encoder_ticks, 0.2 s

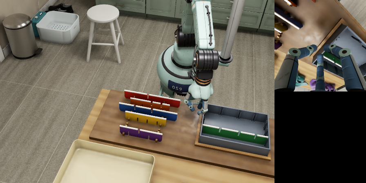R joints -14 10 92 -3 66 -81, 456 111 119, 1 0 -100, -11 99 0, 20, tips 0 -18 147, 15 9 147, -15 9 147. Torso joints 152. Base. Camera 1412 103 1085, -70 -18 -69, -26 97 1
1886,2164,3096,2014,2801,1122,20,0,-18,147,15,9,147,-15,9,147,152,0,0,2048

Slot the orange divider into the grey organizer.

1941,2137,3134,2024,2788,1303,20,0,-18,147,15,9,147,-15,9,147,152,0,0,2048
